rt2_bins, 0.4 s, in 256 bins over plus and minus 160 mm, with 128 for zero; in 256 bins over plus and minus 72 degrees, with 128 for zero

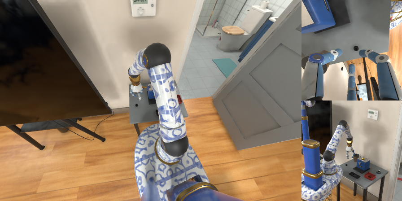R 520 53 795, -1 -1 -100, -53 85 0, 47, tips 0 -36 147, 26 15 147, -25 14 147. Base. Camera 7 127 1477, 53 -19 -83, -34 -94 0

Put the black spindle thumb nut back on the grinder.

0 123 146 86 129 128 134 196 128 132 128 127 128 128 128 129 128 128 128 128
